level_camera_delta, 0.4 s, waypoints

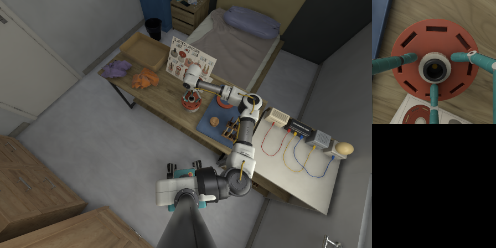R 43 946 577, 0 100 0, -81 0 59, 66, tips 0 -39 199, 34 20 199, -34 20 199. Base. Camera 1834, 0 93 36, 100 0 0

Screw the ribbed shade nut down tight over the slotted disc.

R500500501499384500493t500504499i495497500m505497500 B500500500
